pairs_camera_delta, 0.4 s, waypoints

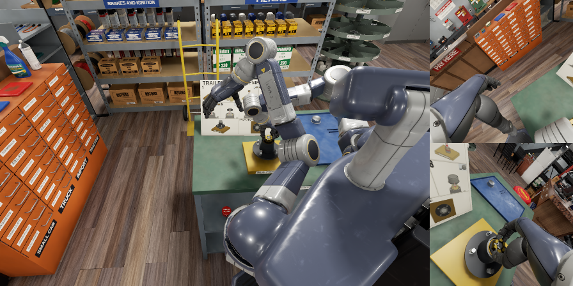R 247 -28 995, 2 72 69, 95 -22 21, 27, tips 17 24 124, 24 66 126, 6 66 125, -10 43 56, -22 42 51. L 33 -116 759, 9 67 73, 100 -5 -8, 96, tips 15 12 123, 21 -106 124, 4 -106 125, -13 -107 122, -28 -104 102. Base. Camera 813, -2 -73 -69

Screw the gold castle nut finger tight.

R: position x=+0 y=+2 z=+0 rotation rx=-0.7 ry=-23.3 rz=-21.8 grip=+14 thumb thumb_x=+0 thumb_y=-5 thumb_z=+0 index index_x=-1 index_y=+9 index_z=+0 middle middle_x=+0 middle_y=+8 middle_z=+0 ring ring_x=+0 ring_y=-3 ring_z=+5 little little_x=+0 little_y=-2 little_z=+4 | L: position x=+0 y=+0 z=-1 rotation rx=+0.1 ry=+0.0 rz=+0.0 | base forward=+0 left=+0 turn_left=+0.0
